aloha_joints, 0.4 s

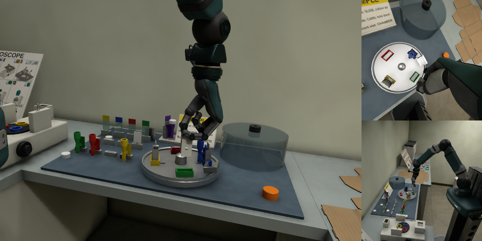R joints 52 36 103 41 39, 375 -352 127, 1 60 -80, -2 -80 -60, 0, tips 16 47 119, 20 42 64, 5 41 112. Torso joints 728. Base. Camera -186 -270 313, 96 -12 -26, -10 -99 7
[0.910, 0.622, 1.805, 0.717, 0.682, 0.00, 0.016, 0.047, 0.119, 0.020, 0.042, 0.064, 0.005, 0.041, 0.112, 0.728, 0.000, 0.000, 0.000]

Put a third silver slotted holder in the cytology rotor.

[0.905, 0.627, 1.795, 0.720, 0.684, 0.00, 0.007, 0.052, 0.115, 0.021, 0.042, 0.064, 0.005, 0.039, 0.111, 0.728, 0.000, 0.000, 0.000]
